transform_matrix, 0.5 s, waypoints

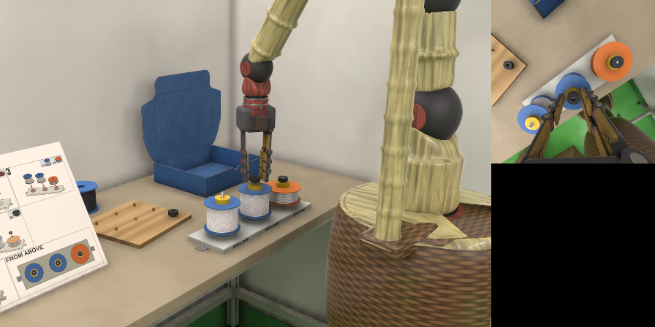R 487 40 142, 0 0 -100, -40 -92 0, 37. Base. Camera -512 947 596, 72 -63 -30, -66 -76 1
matrix: 0.916 -0.400 -0.003 0.487 -0.400 -0.916 -0.001 0.040 -0.002 0.002 -1.000 0.142; gripper: 0.037
base: 0.000 0.000 0.000

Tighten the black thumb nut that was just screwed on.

matrix: 0.914 -0.405 -0.003 0.488 -0.405 -0.914 0.000 0.040 -0.002 0.002 -1.000 0.141; gripper: 0.015
